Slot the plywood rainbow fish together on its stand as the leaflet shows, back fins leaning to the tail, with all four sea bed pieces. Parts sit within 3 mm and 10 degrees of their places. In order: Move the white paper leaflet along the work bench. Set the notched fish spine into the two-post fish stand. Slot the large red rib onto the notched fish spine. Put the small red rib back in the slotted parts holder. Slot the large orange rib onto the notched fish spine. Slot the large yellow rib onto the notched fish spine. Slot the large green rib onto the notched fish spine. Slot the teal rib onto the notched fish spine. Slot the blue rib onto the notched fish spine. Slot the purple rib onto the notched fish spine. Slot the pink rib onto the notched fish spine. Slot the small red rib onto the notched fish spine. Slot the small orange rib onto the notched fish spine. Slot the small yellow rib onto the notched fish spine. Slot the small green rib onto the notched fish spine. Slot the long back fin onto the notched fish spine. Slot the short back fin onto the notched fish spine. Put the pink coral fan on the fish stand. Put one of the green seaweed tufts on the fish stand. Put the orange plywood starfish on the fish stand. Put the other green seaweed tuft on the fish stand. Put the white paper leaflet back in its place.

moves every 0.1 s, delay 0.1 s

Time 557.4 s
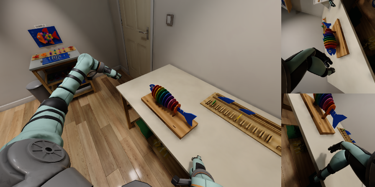C542 R547641279500600500551500586081t513489603i518588605m503589606e579623203 L456600400521584551405505531011t512473604i518449605m503449605e409578318 E530537

B505494439
B505493433
B505492428
B505492425
B505492423
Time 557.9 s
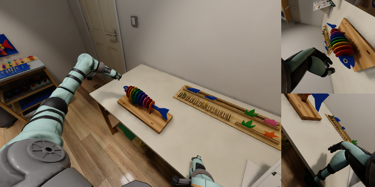C542 R547641279500600500551500586081t513489603i518588605m503589606e579623203 L456600399521584551405506531011t512473604i518449605m503449605e410578318 E530537

B506491421
B506491420
B505492421
B505492423
B506492426
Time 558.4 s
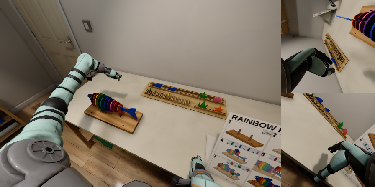C542 R547641279500600500551500586081t513489603i518588605m503589606e578623203 L455600399521584551405505531011t512473604i518449605m503449605e409578318 E530537

B505493430
B504493435
B504494441
B504494447
B504495455
